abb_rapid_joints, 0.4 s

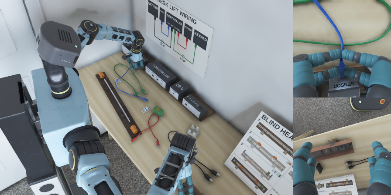R joints -21 96 24 131 97 -89 -47, 351 -321 193, 0 0 -100, 0 100 0, 112, tips 19 -66 131, 19 66 131, -19 66 131, -19 -66 131. L joints 90 58 -123 59 -78 67 101, 489 520 23, -8 9 -99, -19 98 11, 0, tips 19 6 108, 19 -6 109, -19 -10 107, -19 10 107. Torso joints 659. Base. Camera 64 -739 1142, 26 64 -72, 93 -37 0
T_ROB_R: MoveAbsJ [-20.9,96.4,24.4,130.7,96.6,-88.6,-46.9], vmax, fine, tool0;
T_ROB_R: g_MoveTo 111.7;
T_ROB_R: Set_thumb [18.6,-65.9,131.1];
T_ROB_R: Set_index [18.6,65.8,131.2];
T_ROB_R: Set_middle [-18.6,65.8,131.2];
T_ROB_R: Set_ring [-18.6,-65.7,131.2];
T_ROB_L: MoveAbsJ [90.5,58.3,-123.0,59.4,-77.9,66.7,100.6], vmax, fine, tool0;
T_ROB_L: g_MoveTo 0.0;
T_ROB_L: Set_thumb [18.5,5.6,107.8];
T_ROB_L: Set_index [18.6,-6.3,109.0];
T_ROB_L: Set_middle [-18.6,-10.0,106.6];
T_ROB_L: Set_ring [-18.6,10.4,107.0];
Set_torso [659.3];
Set_base [0.0,0.0,0.0];

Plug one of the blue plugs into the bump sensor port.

T_ROB_R: MoveAbsJ [-21.3,97.3,24.4,130.3,97.0,-87.9,-47.0], vmax, fine, tool0;
T_ROB_R: Set_index [18.6,65.7,131.2];
T_ROB_R: Set_middle [-18.6,65.7,131.2];
T_ROB_L: MoveAbsJ [88.9,55.6,-122.1,54.7,-76.2,67.2,98.5], vmax, fine, tool0;
T_ROB_L: Set_thumb [18.5,-4.4,99.7];
T_ROB_L: Set_index [18.6,10.6,93.0];
T_ROB_L: Set_middle [-18.6,3.9,95.4];
T_ROB_L: Set_ring [-18.6,-4.3,94.7];
Set_base [0.1,0.1,0.0];
